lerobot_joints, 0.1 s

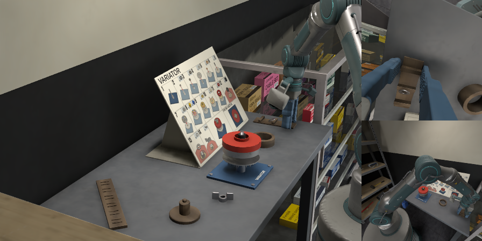R joints 34 40 92 4 49 -56, 534 -323 14, 3 5 -100, -33 94 4, 48. Torso joints 92. Base. Camera -420 1112 719, 67 -64 -38, -70 -72 -1
{"j1.pos": 34.0, "j2.pos": 40.0, "j3.pos": 91.7, "j4.pos": 4.1, "j5.pos": 48.5, "j6.pos": -55.6, "grip.pos": 53, "t1.pos": 91.8, "forward.pos": 0.0, "left.pos": 0.0, "turn_left.pos": 0.0}

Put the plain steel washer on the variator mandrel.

{"j1.pos": 33.9, "j2.pos": 39.6, "j3.pos": 91.6, "j4.pos": 4.1, "j5.pos": 49.0, "j6.pos": -55.6, "grip.pos": 53, "t1.pos": 91.8, "forward.pos": -0.2, "left.pos": 0.0, "turn_left.pos": 0.0}
